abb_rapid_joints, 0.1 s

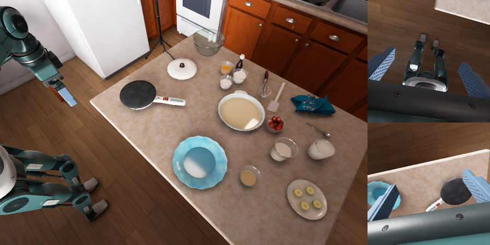R joints -27 134 51 99 -50 97 -140, 400 -262 396, 0 0 -100, 0 100 0, 110. L joints 137 22 -106 86 133 -97 61, 409 75 416, 0 0 -100, 0 -100 0, 110. Torso joints 495. Base. Camera 381 -790 811, 39 36 -85, 68 -73 0
T_ROB_R: MoveAbsJ [-27.4,133.6,51.5,98.7,-50.0,96.9,-139.6], vmax, fine, tool0;
T_ROB_R: g_MoveTo 110.0;
T_ROB_L: MoveAbsJ [137.4,21.8,-105.8,86.3,133.0,-97.0,61.0], vmax, fine, tool0;
T_ROB_L: g_MoveTo 110.0;
Set_torso [494.9];
Set_base [0.0,0.0,0.0];

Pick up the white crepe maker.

T_ROB_R: MoveAbsJ [-27.6,133.5,51.4,98.4,-50.1,97.0,-140.0], vmax, fine, tool0;
T_ROB_L: MoveAbsJ [137.3,21.3,-105.8,85.8,133.0,-97.1,60.9], vmax, fine, tool0;
Set_base [11.8,-10.7,-0.3];
